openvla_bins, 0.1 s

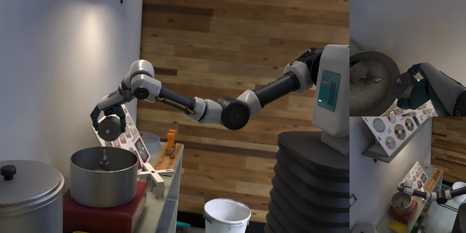R -213 35 1262, -4 86 51, -99 -11 11, 70, tips 16 3 125, 24 88 125, 6 89 125, -11 43 56, -22 42 51. Base. Camera 692, 8 -96 -27

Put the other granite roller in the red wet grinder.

128 142 131 126 126 127 147 128 128 128 128 128 128 128 128 128 128 128 128 128 128 128 128 128 128
